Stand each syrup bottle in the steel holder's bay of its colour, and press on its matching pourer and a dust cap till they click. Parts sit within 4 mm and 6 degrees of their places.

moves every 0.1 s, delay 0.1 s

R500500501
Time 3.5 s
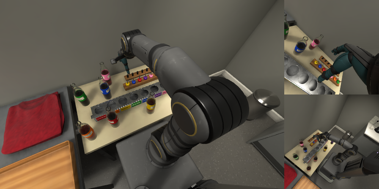C556 R477606366500600500457500590081t513490603i518589604m503590605e524545274

B504496500
B512486500
B523474501
B531466501
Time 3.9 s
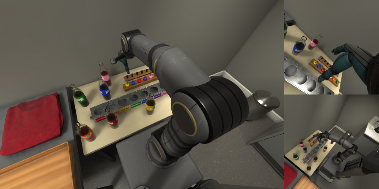C556 R477606366500600500457500590081t513490603i518589604m503590605e525545275

B532465501
B526472501
B514484500
hold
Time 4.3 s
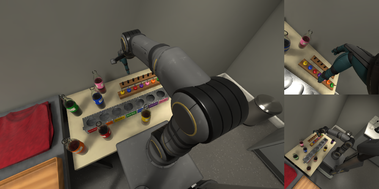C556 R477606365500600500457500590081t513490603i518589604m503590605e523545272

hold
hold
hold
hold
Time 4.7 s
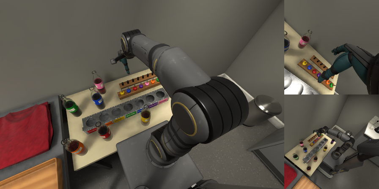C556 R477606366500600500457500590081t513490603i518589604m503590605e524545274

hold
R491503498t500501500i500499500m500499500
R482508495t500506501i500494501m500493500
R470513492500501500500t500511501i500489501m500488500
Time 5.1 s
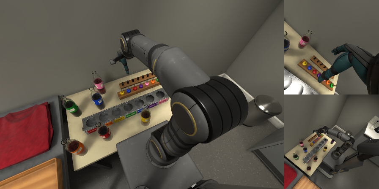C556 R475606365500600500457500590081t513491604i518588605m503589605e524545274

R464516490500502500500t500515501i500486501m500488500
R456518488500503500500t500513500i500488500m500488500
R452520486500503500500t500502500i500501500m500499500
R448521485500503500500t501516499i500490499m500493499
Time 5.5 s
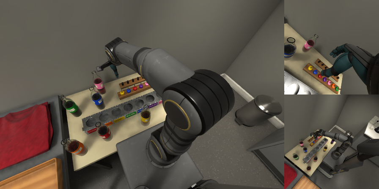C556 R462612361500600500460500592055t513506605i518572606m503574605e521545277

R448521485500503501500t500503500i500498500m500498500
R449520485500503501500t500503500i500497500m500495500
R453519486500503501500i500500499
R459517488i500499500
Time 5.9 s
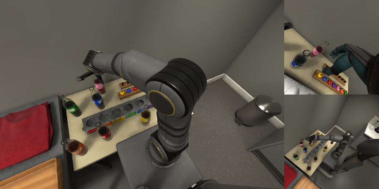C556 R444620356501600500463500593047t513511605i518570606m503570605e514546285

R465515490500502501500m500499500
R473511492m500499500
R480508494
R489504497
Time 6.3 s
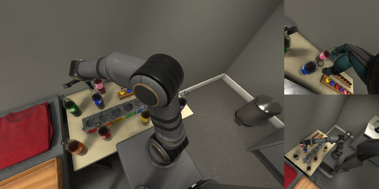C556 R431625352500600500465500594046t513511605i518569606m504569605e505549292

hold
hold
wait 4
R502499501
hold
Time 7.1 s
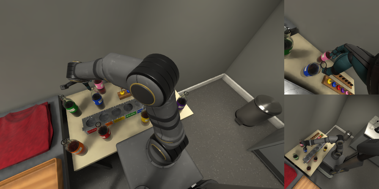C556 R429626351500600500465500594046t513511605i518569606m504569605e505549292

hold
R501500501
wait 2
R500509501t500504500i500495500m500495500
R500518500
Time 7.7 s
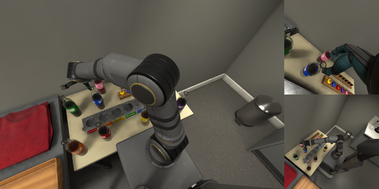C556 R430626351500600500465500594045t513511605i518569606m504569605e505549292

R500526500t500504500i500495500m500495500
R500526500t500504500i500494500m500495500
R501522501t500504500i500494500m500495500
R501517500t500504500i500494500m500495500
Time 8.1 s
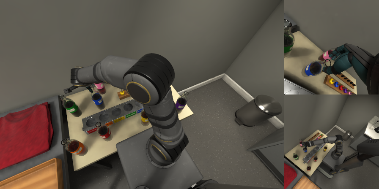C556 R430633351500600500465500594035t513515605i518563606m504563605e502550294

R501510501t500505500i500494500m500495500
R500505501t499505500i500494500m500495500
Rt499505500i500494500m500495500
Rt500500499i500493500m500495500
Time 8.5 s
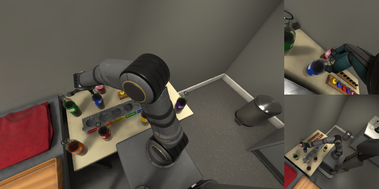C556 R429638351500600500465500594022t513520605i518554606m504555605e501551295

Ri500499499m500495500
Rm500495500
R501500500t500503500i500496499m500500499
Rt500509499i500491499m500499499
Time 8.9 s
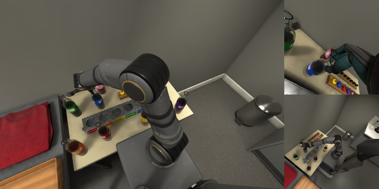C556 R429638351500600500465500594021t513518604i518553605m504551606e501551295

Rt501514497i499489497m500497498
hold
Rt501513497i499489497m500496499
R501499501
